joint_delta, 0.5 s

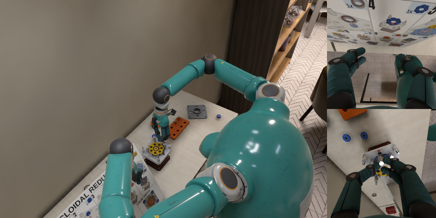R joints 95 40 -75 102 93 -80 -83, 413 1 136, -4 13 -99, -96 26 7, 2, tips 0 -11 146, 12 11 148, -12 6 145. L joints 130 102 -115 134 -74 79 -40, 313 322 218, -2 0 -100, 0 -100 0, 73, tips 0 46 146, 12 -44 147, -12 -45 147. Torso joints 472. Base. Camera -83 642 1082, 43 -59 -69, -82 -58 -2

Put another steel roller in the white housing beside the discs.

R501483502458532478475498t500505498i500492497m500500500 L500500500500500500500499t500500500i500500500m500500500 B500500500
